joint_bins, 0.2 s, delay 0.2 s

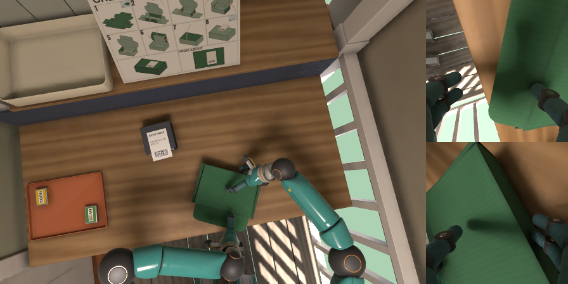R joints 102 36 -79 53 -56 70 -105, 608 -5 82, -14 53 -84, 68 -56 -47, 89, tips 0 -54 146, 12 53 147, -12 52 146. L joints 115 45 -91 120 -103 75 99, 425 24 86, 25 -2 -97, 96 -8 25, 89, tips 0 53 146, 12 -53 146, -12 -53 146. Torso joints 422. Base. Camera 601 95 1089, 14 -1 -99, 2 -100 1

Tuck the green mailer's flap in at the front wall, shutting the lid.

128 128 128 128 128 128 128 179 128 128 128 128 128 128 128 128 128 128 128 128 128 128 128 128 193 128 128 128 128 128 128 128 128 128 128 128 128 128
